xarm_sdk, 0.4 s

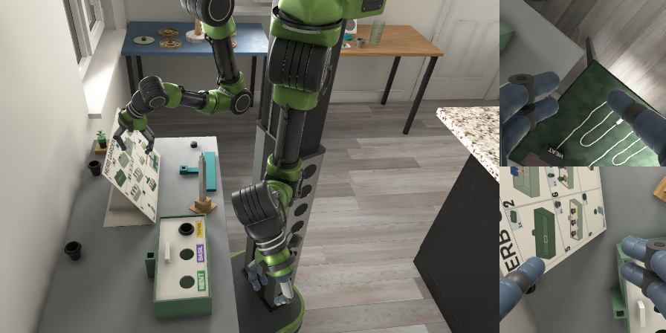R 348 -238 1105, 2 -7 -100, -87 49 -5, 61, tips 0 -40 145, 12 39 147, -12 39 147. L 281 465 1155, 0 -1 -100, -18 98 0, 38, tips 0 29 145, 12 -27 146, -12 -27 146. Base. Camera 613 828 1916, -44 -63 -64, -85 53 6
right.set_servo_cartesian([347.7, -237.6, 1104.6, -177.1, -3.0, -119.2])
right.set_gripper_position(414)
right.move_thumb(0.0, -39.9, 145.3)
right.move_index(11.5, 38.6, 146.6)
right.move_middle(-11.5, 38.5, 146.8)
left.set_servo_cartesian([280.6, 465.1, 1155.0, -179.7, -0.3, -169.9])
left.set_gripper_position(259)
left.move_thumb(0.0, 28.6, 144.9)
left.move_index(11.5, -26.8, 146.1)
left.move_middle(-11.5, -27.0, 146.2)
base.move(0.0, 0.0, 0.0)

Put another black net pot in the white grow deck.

right.set_servo_cartesian([392.5, -376.0, 1103.5, -176.9, -1.1, -141.7])
right.set_gripper_position(418)
right.move_thumb(0.0, -40.0, 146.0)
right.move_index(11.5, 38.9, 146.6)
right.move_middle(-11.5, 38.8, 146.8)
left.set_servo_cartesian([281.2, 465.2, 1154.8, -179.7, -0.4, -169.9])
left.move_thumb(0.0, 28.8, 144.9)
left.move_index(11.5, -26.5, 146.0)
left.move_middle(-11.5, -27.1, 146.2)
base.move(-0.1, 0.0, 0.0)
